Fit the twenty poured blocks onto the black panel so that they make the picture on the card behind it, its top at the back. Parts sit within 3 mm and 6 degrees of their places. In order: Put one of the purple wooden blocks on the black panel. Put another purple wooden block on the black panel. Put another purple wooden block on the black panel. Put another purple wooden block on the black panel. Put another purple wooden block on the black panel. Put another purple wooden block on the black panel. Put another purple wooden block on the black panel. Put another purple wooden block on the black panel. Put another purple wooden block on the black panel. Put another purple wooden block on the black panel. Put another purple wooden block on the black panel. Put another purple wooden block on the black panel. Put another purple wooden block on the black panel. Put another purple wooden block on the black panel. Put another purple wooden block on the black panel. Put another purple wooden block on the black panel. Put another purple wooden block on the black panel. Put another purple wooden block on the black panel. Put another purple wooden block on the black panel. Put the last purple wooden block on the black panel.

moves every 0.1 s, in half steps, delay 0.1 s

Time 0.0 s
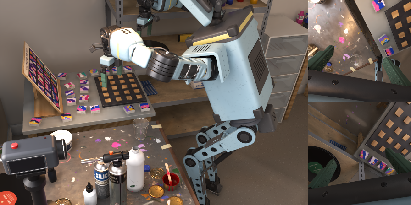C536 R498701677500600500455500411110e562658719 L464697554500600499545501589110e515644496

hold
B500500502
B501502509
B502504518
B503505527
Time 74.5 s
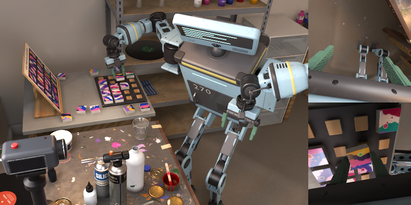C536 R467751649521598493592483534046e521681692 L595712490500600500419500559110e666630481

R511506507500510500500
R503502503
hold
hold
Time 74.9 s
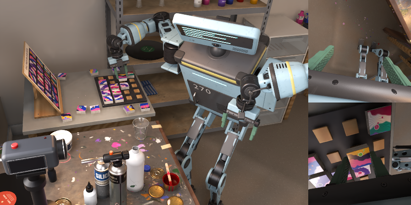C536 R468751649520598492594483530046e523681692 L595712490500600500419500559110e666630481

R500508500
R500518500500502500500
R498520501
R498518501
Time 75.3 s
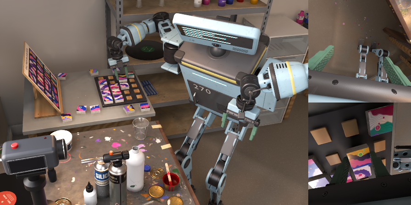C536 R468754649520598492594483529046e522681692 L595712490500600500419500559110e666630481

R500516500
R500516500
R500510500
hold
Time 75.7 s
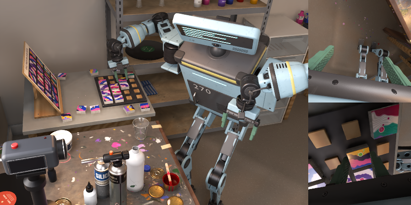C536 R468757649520598491594483529046e521682692 L595712490500600500419500559110e666630481

hold
R500500500
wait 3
R500500500500500500510
R500500500500500500507
hold
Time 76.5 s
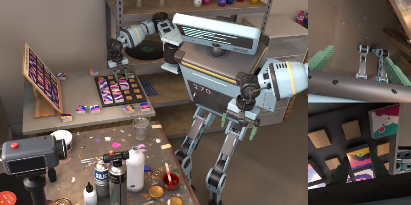C536 R468757649520598492594483529053e521681692 L595712490500600500419500559110e666630481

hold
R500494500
R500480500
R492472500500496500500
R473476502502488501500
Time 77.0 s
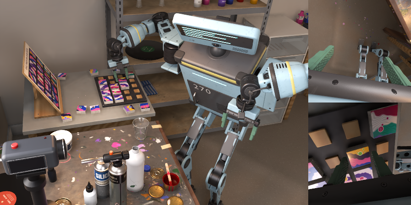C536 R468754650520598492594483530053e522680692 L595712490500600500419500559110e666630481

R444486507504476505500e455502491
R405488512505460509500e428508482
R381490516507448510500e413506475
R373492516508444512500e411508469
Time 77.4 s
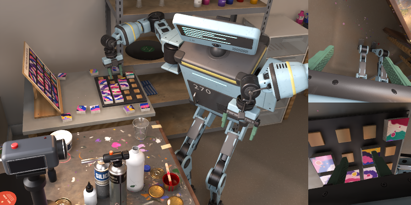C536 R453751651517599498586486550053e508681688 L595712490500600500419500559110e666630481

R372496519506444513500e419512466
R372498519504444513500e424510463
R372502519502444514500e431510460
R372504519501444516500e430514457
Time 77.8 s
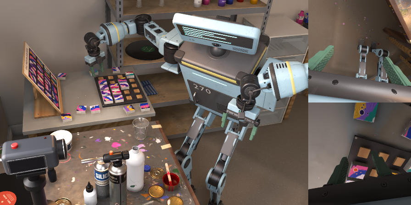C536 R425750655507600507559491580053e490683680 L595712490500600500419500559110e666630481

R372504519499444517500e431514452
R374506518498444515500e433512445
R382510517498446513500
R400510516497454511500
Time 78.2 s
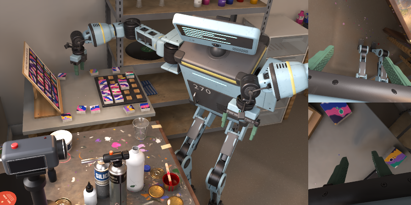C536 R401751658495600505527496596053e479685672 L595712490500600500419500559110e666630481

R418508513497462509500
R440506510498474507500
R458506507500482506500
R478502505499490504500
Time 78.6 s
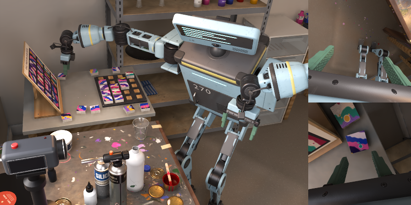C536 R383753660488599500499500600053e467688657 L595712490500600500419500559110e666630482

R492500502
R499500502
hold
hold
